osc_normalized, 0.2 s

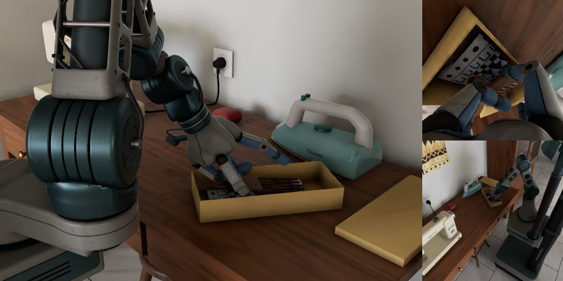R 465 -93 40, 45 -29 -85, 71 -46 53, 46, tips 0 28 121, 34 0 158, 0 93 158, -37 0 158. Camera -127 -642 488, 62 67 -40, 73 -68 -1

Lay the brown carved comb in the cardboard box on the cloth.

[0.000, 0.000, 0.000, 0.000, 0.000, 0.000, 0.43, 0.000, 0.000, 0.000, 0.013, 0.000, 0.003, 0.000, 0.000, 0.000, -0.011, 0.000, 0.004]
